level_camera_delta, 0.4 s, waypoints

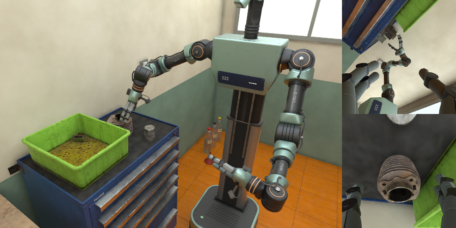R -216 564 1098, -36 93 4, -22 -4 -98, 126, tips 0 -76 146, 12 74 147, -12 74 146. L 172 568 718, -73 -11 68, -41 -73 -55, 74, tips 0 46 146, 12 -45 146, -12 -45 147. Camera 1651, 0 46 89, 100 -1 0

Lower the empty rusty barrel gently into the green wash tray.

R453475511510486531500t500500500i500500500m500500500 L500500500500500500501t500500500i500500500m500499500
